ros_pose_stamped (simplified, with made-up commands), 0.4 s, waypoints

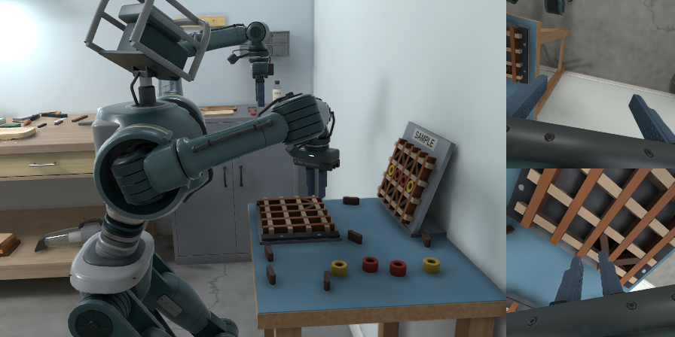R 433 72 78, 1 0 -100, -75 66 -1, 22. L 306 394 281, 0 0 -100, 0 100 0, 110. Base. Camera 235 -1035 491, 3 96 -29, 100 -4 -3
right_pose: {position: {x: 0.4334, y: 0.0725, z: 0.0781}, orientation: {x: -0.411, y: 0.912, z: -0.002, w: 0.005}}
right_gripper: {position: 0.0218}
left_pose: {position: {x: 0.3064, y: 0.3937, z: 0.2808}, orientation: {x: -0.001, y: 1.000, z: 0.000, w: 0.001}}
left_gripper: {position: 0.1100}
base: {forward: 0.0000, left: 0.0000, turn_left: 0.000}

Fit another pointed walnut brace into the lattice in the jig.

right_pose: {position: {x: 0.5587, y: -0.0263, z: 0.0913}, orientation: {x: -0.539, y: 0.840, z: -0.005, w: 0.057}}
left_pose: {position: {x: 0.3067, y: 0.3936, z: 0.2804}, orientation: {x: -0.001, y: 1.000, z: 0.000, w: 0.000}}
base: {forward: 0.0000, left: -0.0002, turn_left: 0.000}
